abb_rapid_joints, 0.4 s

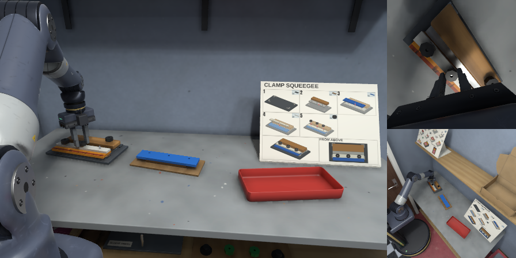R joints -18 63 52 0 64 142, 633 186 56, 0 -1 -100, 83 -55 0, 29. Torso joints 528. Base. Camera -174 -291 458, 92 7 -38, 8 -100 1
MoveAbsJ [-18.0,63.5,52.2,-0.3,64.4,141.7], vmax, fine, tool0;
g_MoveTo 29.3;
Set_torso [527.7];
Set_base [0.0,0.0,0.0];

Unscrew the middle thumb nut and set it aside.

MoveAbsJ [-18.0,63.7,52.3,-0.3,64.1,124.2], vmax, fine, tool0;
g_MoveTo 24.5;
Set_base [-0.1,-0.1,0.0];
